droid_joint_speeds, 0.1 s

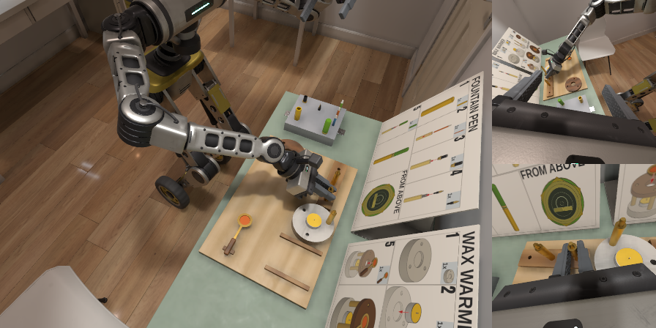R joints 90 39 -110 81 -137 23 60, 669 -173 60, 78 29 -56, 34 -94 0, 13. L joints 58 37 -15 104 -71 90 -54, 429 122 321, 8 -91 -41, -89 12 -43, 110. Torso joints 312. Camera 715 -628 747, -33 48 -82, 81 58 2

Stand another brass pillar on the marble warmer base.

[0.40, -0.01, -0.32, 0.11, 0.26, -0.01, 0.04, 1.00, 0.00, 0.00, 0.00, 0.00, 0.00, 0.00, 0.00, 0.00, 0.000]
